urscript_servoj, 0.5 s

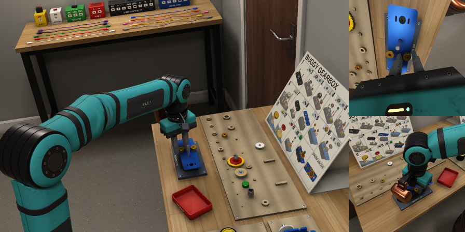R joints 10 2 106 0 72 -61, 652 -100 64, 0 0 -100, -78 62 0, 26. Camera -428 -597 928, 77 36 -53, 37 -93 -10
servoj([0.1671, 0.0265, 1.8521, -0.0029, 1.2643, -1.0685])
rq_move(195)

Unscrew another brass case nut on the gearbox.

servoj([0.1691, 0.0243, 1.8548, 0.0005, 1.2583, 0.1234])
